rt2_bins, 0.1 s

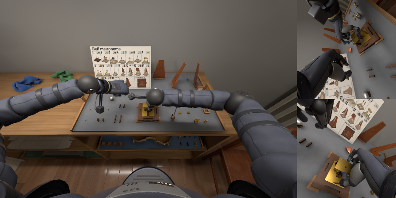R 510 0 896, 0 7 -100, 100 -1 0, 26, tips 16 18 107, 17 73 108, 6 45 63, -10 43 56, -22 41 51. L 532 151 966, 48 13 -87, -27 96 0, 7, tips 15 -31 124, 15 -63 125, 6 -44 74, -10 -40 66, -21 -39 60. Base. Head 0 50. Camera 127 0 1410, 64 0 -77, 0 -100 0

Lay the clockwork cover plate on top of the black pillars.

0 128 128 128 128 128 128 167 128 128 128 128 129 128 128 127 131 128 126 130 128 128 130 128 128 128 128 128 128 237 128 128 128 128 128 128 128 128 128 128 128 128 128 128 128 128 128 128 128 128
